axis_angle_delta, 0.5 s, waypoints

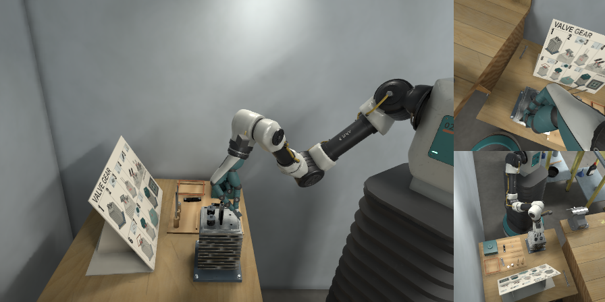R 466 -303 238, -14 47 -87, 76 -51 -40, 0, tips 14 40 123, 17 51 125, 6 45 62, -10 43 56, -22 42 51. Base. Camera 851 187 698, -52 -73 -43, -83 55 8

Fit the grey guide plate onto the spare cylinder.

position: -2.1 -2.2 1.4; rotation: 0.03 0.02 -1.00 3.0; gripper: 0.0; thumb: 0.6 2.4 -1.1; index: 0.4 -2.4 -1.2; middle: 0.0 0.0 0.0; ring: 0.0 0.0 0.0; little: 0.1 -0.1 0.1
base: 0.0 0.0 0.0
